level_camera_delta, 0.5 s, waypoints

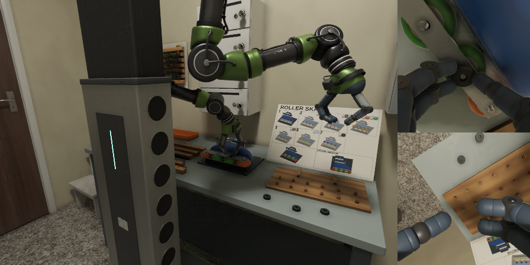R 397 147 599, 0 100 0, -52 0 85, 24, tips 0 -21 129, 12 20 131, -12 20 131. L 135 342 910, 0 100 0, 97 0 25, 16, tips 0 18 144, 12 -16 146, -12 -14 146. Base. Camera 426, -1 26 97, 100 3 0

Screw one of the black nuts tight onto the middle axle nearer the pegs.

R500499500500500500499t500499500i500500501m500501500 L498498500500473500505t500502500i500498500m500498500 B500500500
